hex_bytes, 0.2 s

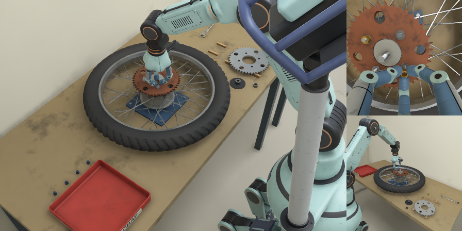R -62 920 972, -2 99 10, 27 11 -96, 9, tips 0 -12 147, 11 6 146, -10 6 147. Base. Camera 1083, -1 75 66, 100 1 0

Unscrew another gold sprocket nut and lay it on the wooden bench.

86380C7EB7FF809855FFF800800800800800800800800800800800800
